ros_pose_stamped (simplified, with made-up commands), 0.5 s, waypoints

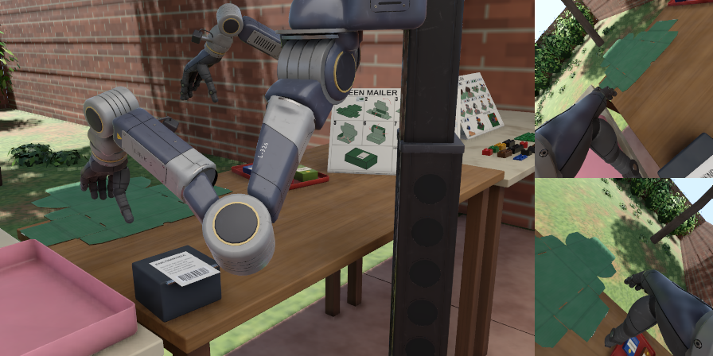R 475 -359 1071, 0 -1 -100, 91 -41 1, 96, tips 15 -12 123, 21 105 124, 4 106 125, -12 106 121, -28 102 104. L 459 200 926, 0 0 -100, -64 77 0, 96, tips 15 36 106, 21 -130 107, 4 -130 108, -12 -131 104, -31 -125 83. Base. Camera -3 1048 1255, 19 -94 -28, -98 -19 -3
right_pose: {position: {x: 0.4753, y: -0.3590, z: 1.0709}, orientation: {x: 0.838, y: 0.545, z: -0.003, w: 0.006}}
right_gripper: {position: 0.0960}
right_thumb: {thumb_x: 0.0148, thumb_y: -0.0118, thumb_z: 0.1231}
right_index: {index_x: 0.0208, index_y: 0.1053, index_z: 0.1243}
right_middle: {middle_x: 0.0041, middle_y: 0.1061, middle_z: 0.1252}
right_ring: {ring_x: -0.0121, ring_y: 0.1064, ring_z: 0.1213}
right_little: {little_x: -0.0276, little_y: 0.1017, little_z: 0.1037}
left_pose: {position: {x: 0.4589, y: 0.1997, z: 0.9263}, orientation: {x: -0.340, y: 0.940, z: 0.002, w: 0.000}}
left_gripper: {position: 0.0960}
left_thumb: {thumb_x: 0.0152, thumb_y: 0.0363, thumb_z: 0.1060}
left_index: {index_x: 0.0205, index_y: -0.1299, index_z: 0.1072}
left_middle: {middle_x: 0.0044, middle_y: -0.1301, middle_z: 0.1082}
left_ring: {ring_x: -0.0120, ring_y: -0.1310, ring_z: 0.1044}
left_little: {little_x: -0.0307, little_y: -0.1252, little_z: 0.0832}
base: {forward: 0.0000, left: 0.0000, turn_left: 0.000}

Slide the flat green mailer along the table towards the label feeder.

right_pose: {position: {x: 0.5485, y: -0.2555, z: 1.0203}, orientation: {x: 0.724, y: 0.690, z: -0.002, w: 0.013}}
right_thumb: {thumb_x: 0.0148, thumb_y: -0.0121, thumb_z: 0.1235}
right_index: {index_x: 0.0207, index_y: 0.1058, index_z: 0.1242}
right_middle: {middle_x: 0.0042, middle_y: 0.1063, middle_z: 0.1252}
right_ring: {ring_x: -0.0121, ring_y: 0.1067, ring_z: 0.1212}
right_little: {little_x: -0.0282, little_y: 0.1041, little_z: 0.1025}
left_pose: {position: {x: 0.4588, y: 0.1998, z: 0.9262}, orientation: {x: -0.340, y: 0.940, z: 0.002, w: 0.000}}
left_thumb: {thumb_x: 0.0149, thumb_y: 0.0363, thumb_z: 0.1064}
left_index: {index_x: 0.0205, index_y: -0.1294, index_z: 0.1074}
left_middle: {middle_x: 0.0044, middle_y: -0.1297, middle_z: 0.1089}
left_ring: {ring_x: -0.0120, ring_y: -0.1312, ring_z: 0.1043}
left_little: {little_x: -0.0306, little_y: -0.1255, little_z: 0.0828}
base: {forward: 0.0000, left: 0.0001, turn_left: 0.001}
